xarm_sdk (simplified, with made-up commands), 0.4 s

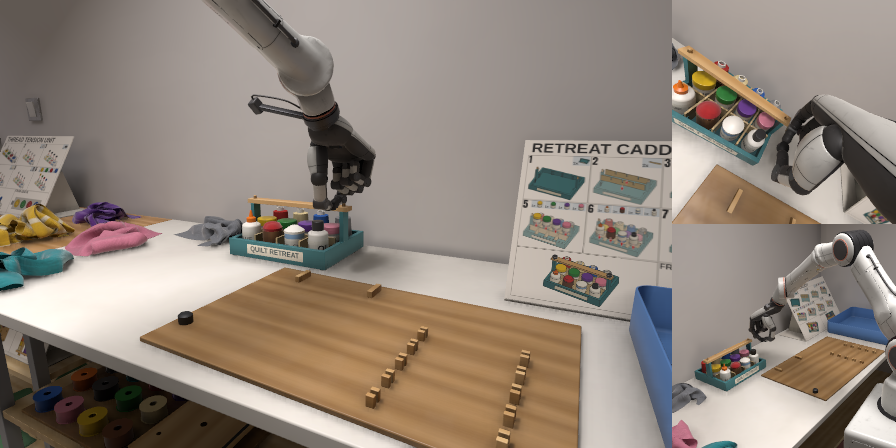R 752 -238 126, -2 0 -100, 100 -9 -2, 6, tips 24 47 154, 26 84 156, 9 64 89, -15 60 80, -31 59 73. Base. Camera -17 -573 298, 89 38 -23, 39 -92 -1
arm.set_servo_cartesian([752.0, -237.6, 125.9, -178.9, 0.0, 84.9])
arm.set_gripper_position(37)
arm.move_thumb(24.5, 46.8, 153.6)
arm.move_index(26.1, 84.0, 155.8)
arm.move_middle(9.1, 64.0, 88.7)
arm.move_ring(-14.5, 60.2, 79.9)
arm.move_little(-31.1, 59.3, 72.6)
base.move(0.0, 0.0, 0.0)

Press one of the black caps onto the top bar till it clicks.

arm.set_servo_cartesian([826.9, -233.3, 133.3, -180.0, 0.2, 85.4])
arm.set_gripper_position(0)
arm.move_thumb(25.5, 56.0, 149.9)
arm.move_index(27.6, 75.3, 151.7)
arm.move_middle(9.2, 64.0, 88.7)
arm.move_ring(-14.9, 60.7, 79.7)
arm.move_little(-30.5, 59.2, 72.6)
base.move(-0.1, -0.2, 0.0)
